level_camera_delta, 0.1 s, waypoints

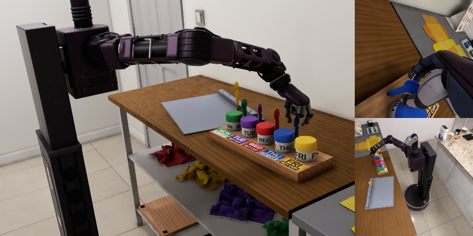R 325 432 1085, -5 100 1, 82 4 -58, 30, tips 12 18 105, 20 61 105, 5 60 105, -9 34 55, -18 33 50. Base. Camera 549, -3 34 94, 100 9 0

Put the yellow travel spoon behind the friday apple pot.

R499497499500500500501t500500500i500500500m500501500l500500500 B500501500
